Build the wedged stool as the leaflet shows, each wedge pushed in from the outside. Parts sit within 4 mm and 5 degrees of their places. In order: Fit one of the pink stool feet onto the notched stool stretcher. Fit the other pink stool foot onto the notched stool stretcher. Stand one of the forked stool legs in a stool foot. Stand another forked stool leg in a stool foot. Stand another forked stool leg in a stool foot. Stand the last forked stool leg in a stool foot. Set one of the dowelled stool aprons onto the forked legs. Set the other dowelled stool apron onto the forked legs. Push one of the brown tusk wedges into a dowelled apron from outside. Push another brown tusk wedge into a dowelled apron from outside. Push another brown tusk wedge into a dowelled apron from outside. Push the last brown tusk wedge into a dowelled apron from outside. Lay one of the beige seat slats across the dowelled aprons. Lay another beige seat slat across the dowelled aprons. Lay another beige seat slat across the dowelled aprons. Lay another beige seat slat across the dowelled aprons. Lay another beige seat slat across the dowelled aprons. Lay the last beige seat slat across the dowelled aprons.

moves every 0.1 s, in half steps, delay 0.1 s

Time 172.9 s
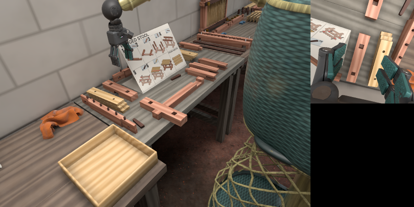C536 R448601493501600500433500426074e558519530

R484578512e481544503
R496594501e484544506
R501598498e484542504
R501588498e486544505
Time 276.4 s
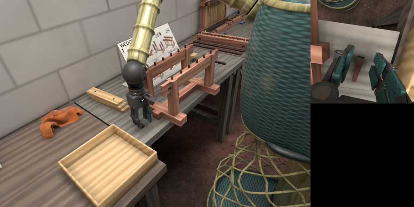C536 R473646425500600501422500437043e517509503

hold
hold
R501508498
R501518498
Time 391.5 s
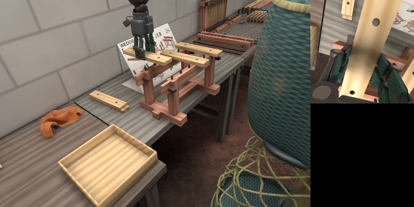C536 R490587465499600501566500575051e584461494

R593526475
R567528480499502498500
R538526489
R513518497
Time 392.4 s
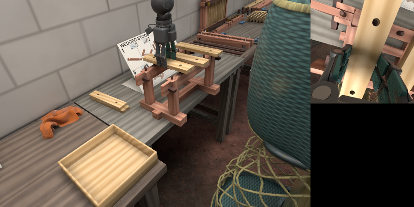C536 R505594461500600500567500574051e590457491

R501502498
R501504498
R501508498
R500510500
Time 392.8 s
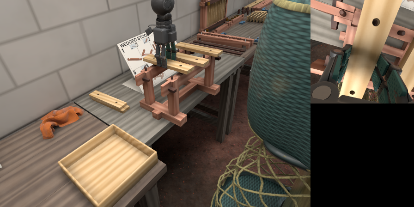C536 R506596461500600501567500574051e589457491

R500512500
R500512500
R500512500
R500512500
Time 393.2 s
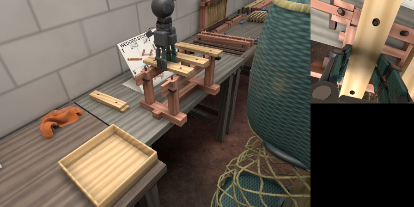C536 R505599461500600500567500574051e587458491

R500510500
R500506500
hold
hold
hold
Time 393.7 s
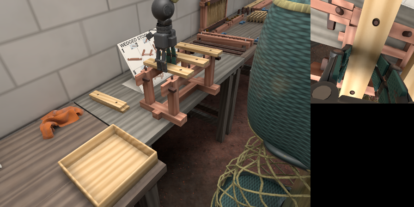C536 R505600461500600500567500574051e586459490

R501500498500500500514
hold
hold
R500500500
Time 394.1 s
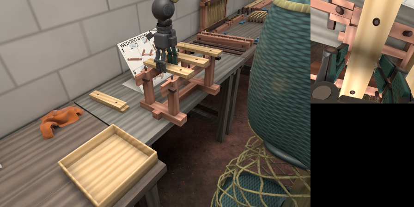C536 R505600461500600500567500574066e586459490

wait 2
R500492500
R498482499
R491468502e516496508
R478460507e513500512
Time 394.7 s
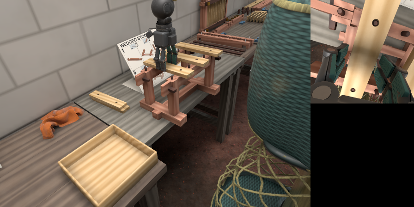C536 R505596461500600500567500574066e588458491

R451460514500498500500e495508513
R425468520500496500510e471520515
R400476526e451532514
R385484530500498500500e435542512
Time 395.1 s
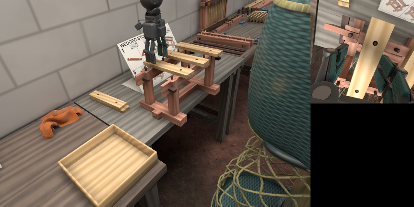C536 R486588466500600500566500575076e583462494

R380492531500496500500e427550510
R382504531e422556507
R389532529501496502500e418564504
R398558527e415572503
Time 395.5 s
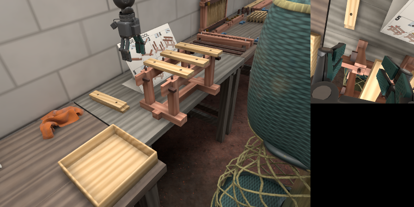C536 R464590471501600500564500577076e566475496

R409582524501498502500e415580501
R416598522501498502500e418586499
R421604519501496502500e419590500
R423604519e424594499
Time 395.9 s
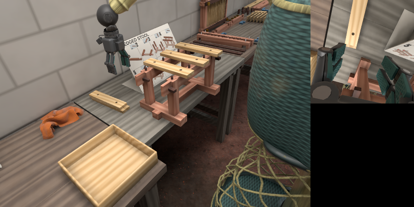C536 R445609476501600500562499578076e547494496

R425606520499498502500
R427604518499498502500
R431598517501498502500
R439588513501498502500
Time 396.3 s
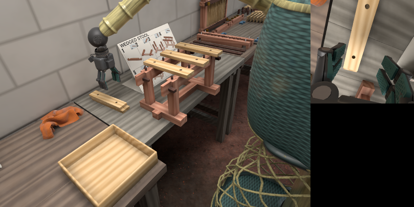C536 R427633480501600500561499579076e533516495

R456564509
R473540508e482548499
R489518503
hold
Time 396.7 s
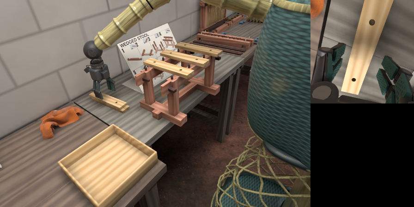C536 R422641482501600500561500580076e527528494

R500500500
hold
R500502500
R501516498
R501528496500498500500
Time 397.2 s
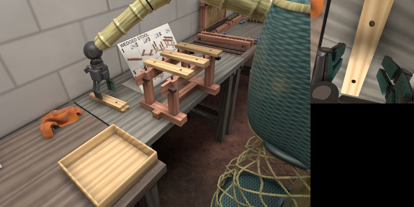C536 R422641482500600500561500580076e527529493

R501532498
R500524500
R500514500
hold
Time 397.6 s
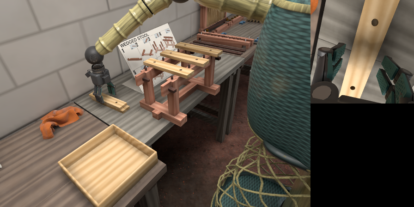C536 R422647481500600500560500580076e526532493

hold
R500498500500500500460
R500498500500500500460
R500500500500500500460
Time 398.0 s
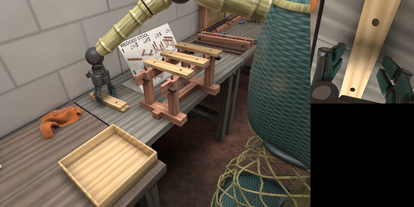C536 R422647482500600500560500580060e526532493

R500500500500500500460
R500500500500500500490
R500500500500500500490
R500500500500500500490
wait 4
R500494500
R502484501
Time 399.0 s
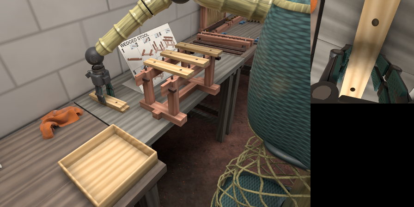C536 R422647482500600500560500580052e526532493

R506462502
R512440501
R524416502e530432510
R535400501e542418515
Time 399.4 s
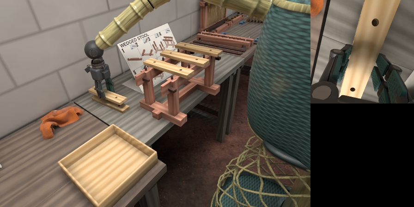C536 R424635482500600500560500580052e530522494

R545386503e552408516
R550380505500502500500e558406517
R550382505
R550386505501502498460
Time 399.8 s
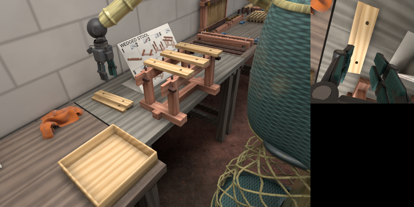C536 R436607483499600501561500579042e543501498

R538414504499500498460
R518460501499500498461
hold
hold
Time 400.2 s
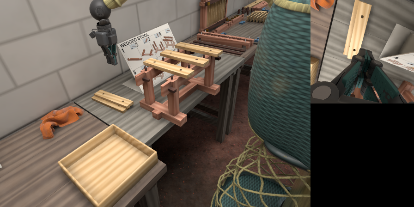C536 R440599483500600500561500579000e549493498

hold
hold
R498514499
R492534500
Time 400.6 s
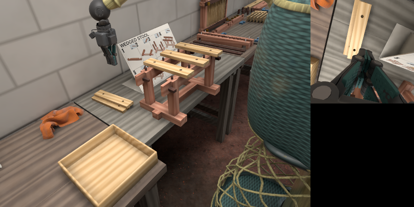C536 R440601483500600500561500579000e548494498

R484562498500498500500
R478584496500496500540
R476604498500496500540e456568503
R473610499500498500540e456574503
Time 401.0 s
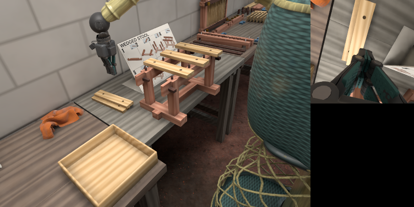C536 R434621483501600500559500581024e540505498

R476608498500498500540e457574497
R478594496499498502539e464566495
R485570496501498502500e474550495
R490544499
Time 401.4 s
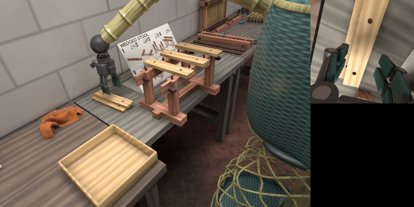C536 R430638483501600500558500581076e532519497

R496518501
R501506498500498500500
R501500498
R500500500500500500500
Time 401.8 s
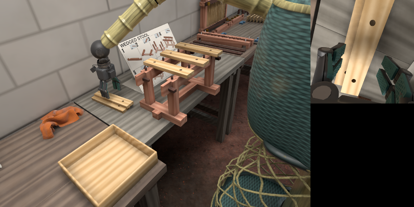C536 R430641483500600500557500582076e531521497

R500500500
R501514498
R501530498
R501534498
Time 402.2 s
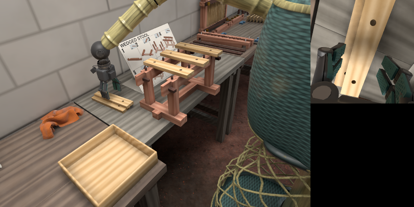C536 R430644482500600500558500582076e530523496

R500528500
R502516501
hold
hold
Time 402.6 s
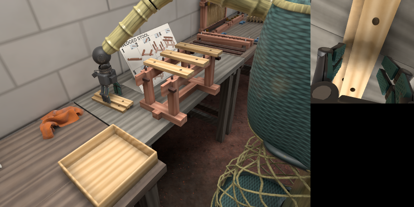C536 R430648483500600500558500582076e530525496

R500498500500500500460
R500498500500500500460
R500500500500500500460
R500500500500500500460
R500500500500500500490
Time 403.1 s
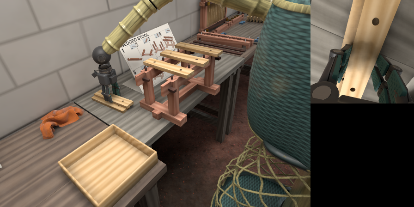C536 R430648483500600500558500582052e530525496

R500500500500500500490
R500500500500500500490
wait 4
R501492498
R502482501
R506458502
R512432501e523454508
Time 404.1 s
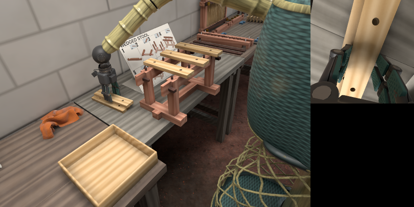C536 R430645483500600500558500582052e531522496

R520402503e535432509
R528384503500502500500e545418510
R532374504e552414507
R534374503e554418506
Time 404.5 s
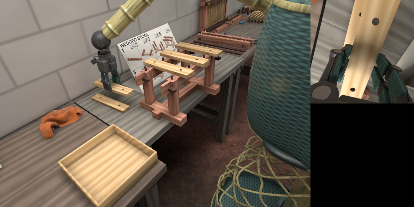C536 R436620483499600501558500581052e540505498

R536374503e559420505
R543376503501502498500e561424505
R552384505e568424507
R564400506498502499500
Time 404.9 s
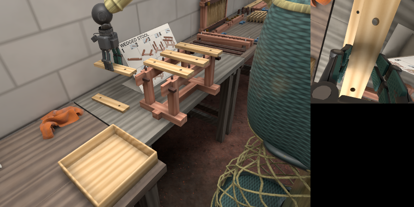C536 R444597484499600501559500581052e554488500

R587426508498504499500
R607448509
R619470510501504498500e596438521
R621484511e595448523
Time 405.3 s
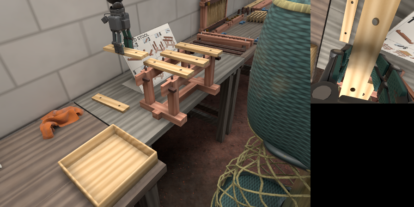C536 R467582486499600501561500579052e574472503

R621494513499504498500e594454520
R623498511499506498500e592458518
R624502509e593462516
R624506509501504498500e592468513
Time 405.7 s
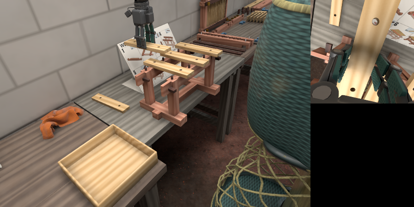C536 R494582489499600500564500577052e595462507

R623512511501504498500
R623516511499504498500
R622518509499504498500
R617520510501504498500e584484510
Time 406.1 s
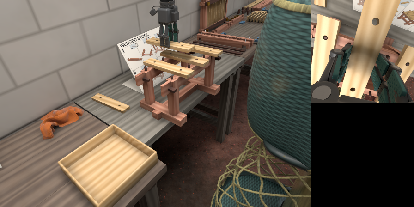C536 R517585491499600500566501575052e615456510

R597526509501504498500e566492509
R568530507e538496506
R536526503e512500501
R515518500e496500501
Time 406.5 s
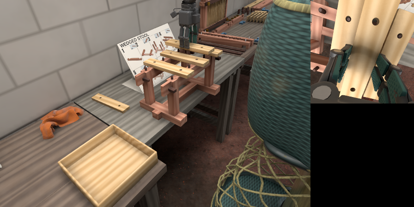C536 R536590494500600500567500574052e625455511

R502508499e494502500
hold
R500500500
hold
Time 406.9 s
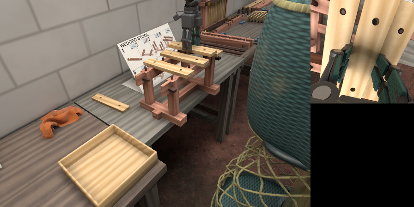C536 R537592494500600500567500574052e625455511

hold
R499500498
R499502498
R498506499
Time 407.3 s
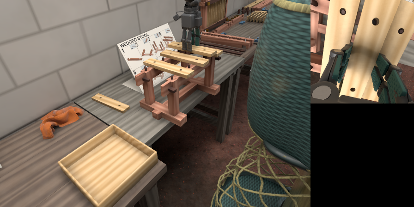C536 R536593493500600500567500574052e624455511

R500510500
R500512500
R501512498
R501510498
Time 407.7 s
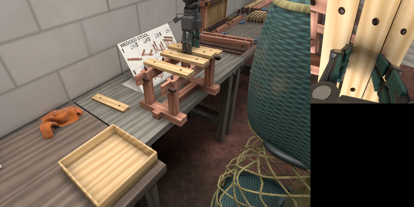C536 R536595493500600500567500574052e622456511

R500510500
R500506500
hold
hold
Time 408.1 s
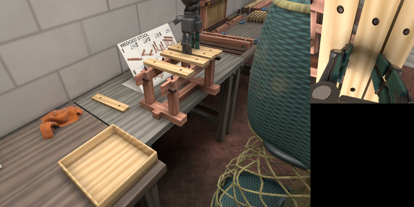C536 R536597493500600500567500574052e621456511

R501500498500500500514
hold
hold
hold
R500500500
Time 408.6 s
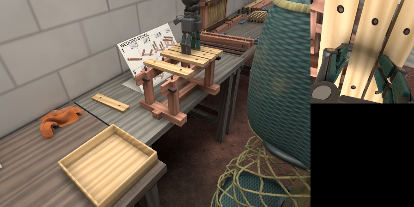C536 R536597493500600500567500574066e621456511

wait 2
R500492500
R499484502
R500472516
R499464537e540506521
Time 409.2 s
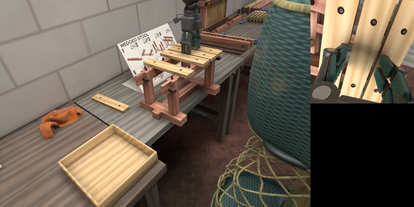C536 R536593495500600500567500574066e624456511

R497462567e547514535
R497466592e545520543
R494470610e541526548
R494474618500500500510e535530548
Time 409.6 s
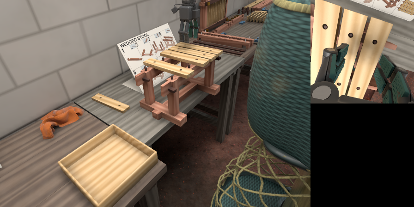C536 R535585513500600499567500574066e634460521

R494478620e528530544
R494480620e520530540
R494482620e515530539
R493484622e509532537
